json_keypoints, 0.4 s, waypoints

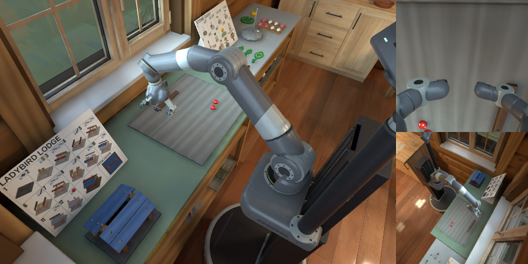R 696 -108 115, -12 -9 -99, 99 -4 -12, 32, tips 0 -29 158, 30 125 157, 0 26 160, -30 125 157. Base. Camera 104 614 1025, 31 -58 -75, -85 -52 4
{"arm": {"points": [710.8, -96.7, 233.3, 670.1, -106.5, 117.8, 721.8, -108.6, 111.6], "thumb": [0.0, -28.9, 158.0], "index": [30.3, 125.0, 156.7], "middle": [0.0, 26.5, 160.0], "ring": [-30.3, 124.7, 156.7]}, "base": [0.0, 0.0, 0.000]}

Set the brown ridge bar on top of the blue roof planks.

{"arm": {"points": [788.2, -227.5, 192.0, 760.7, -240.8, 73.1, 812.7, -243.0, 72.7], "thumb": [0.0, -28.8, 158.0], "index": [30.3, 125.0, 156.8], "middle": [0.0, 26.6, 160.5], "ring": [-30.3, 124.3, 157.1]}}
